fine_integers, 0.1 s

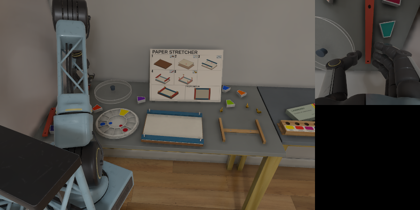R 681 496 84, 2 1 -100, -32 95 0, 31, tips 0 -28 176, 30 26 178, 0 26 178, -30 26 178. Base. Camera -247 -398 864, 72 32 -62, 40 -92 0
68132,49631,8417,-5131,30790,103,3133,0,-2835,17571,3034,2625,17764,0,2627,17754,-3034,2614,17782,0,0,0

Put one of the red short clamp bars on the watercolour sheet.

68108,49712,7982,-5648,30941,-51,3140,0,-2850,17566,3034,2633,17758,0,2636,17749,-3034,2622,17776,14,0,2
